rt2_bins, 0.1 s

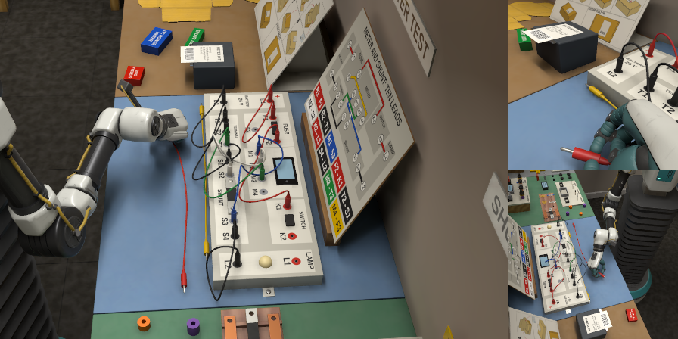R 496 -302 23, 35 40 -85, 78 -63 2, 1, tips 18 35 106, 19 56 108, 7 44 63, -10 41 57, -21 40 52. Base. Camera -686 -818 1131, 70 17 -69, 26 -96 3

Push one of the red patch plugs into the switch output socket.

0 128 128 128 128 128 128 254 128 128 128 128 128 128 128 128 128 128 128 128 128 128 128 128 128 128
